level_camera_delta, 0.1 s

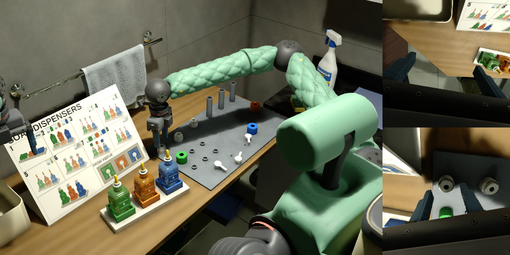R -117 895 1140, 0 100 0, 39 0 92, 52. L -456 639 741, 0 100 0, 80 0 61, 110. Camera 1776, 0 59 81, 100 1 0

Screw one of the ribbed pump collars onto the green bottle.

R500502500499500500501 L500500500500500500500
